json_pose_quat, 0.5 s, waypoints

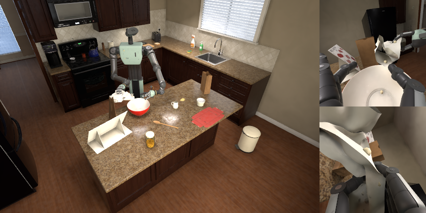R 678 -99 1151, 98 -19 -1, -4 -25 97, 1, tips 0 -19 142, 23 -6 144, 0 0 147, -23 -4 144. L 737 179 1155, 31 -95 0, -92 -30 -27, 72, tips 0 45 145, 23 -101 131, 0 -44 147, -23 -102 129. Base. Camera 2543 367 2303, -81 1 -59, 1 100 0
{"right": {"position": [0.678, -0.099, 1.151], "rotation": [0.481, 0.601, 0.379, 0.513], "gripper": 0.001, "thumb": [0.000, -0.019, 0.142], "index": [0.023, -0.006, 0.144], "middle": [0.000, 0.000, 0.147], "ring": [-0.023, -0.004, 0.144]}, "left": {"position": [0.737, 0.179, 1.155], "rotation": [0.333, 0.512, -0.488, 0.623], "gripper": 0.072, "thumb": [0.000, 0.045, 0.145], "index": [0.023, -0.101, 0.131], "middle": [0.000, -0.044, 0.147], "ring": [-0.023, -0.102, 0.129]}, "base": [0.000, 0.000, 0.000]}

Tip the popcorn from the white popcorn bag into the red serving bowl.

{"right": {"gripper": 0.000, "thumb": [0.000, -0.012, 0.140], "index": [0.023, -0.008, 0.143], "middle": [0.000, -0.009, 0.143], "ring": [-0.023, -0.007, 0.143]}, "left": {"gripper": 0.073, "thumb": [0.000, 0.046, 0.145], "index": [0.023, -0.103, 0.128]}}
